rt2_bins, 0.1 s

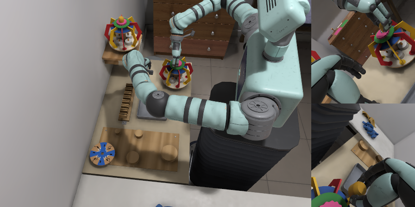R 369 -217 200, 0 0 -100, -7 100 0, 21, tips 13 22 104, 17 56 105, 3 54 105. L 499 -103 211, -2 -3 -100, 5 100 -3, 61, tips 13 -3 105, 18 -76 105, 3 -76 105. Base. Camera 243 674 1082, 15 -56 -81, -97 -25 0

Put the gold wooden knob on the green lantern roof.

0 128 118 126 128 128 143 235 128 128 128 128 128 128 128 128 128 128 128 128 128 128 128 62 128 128 128 128 128 128 128 128 128 128 128 128
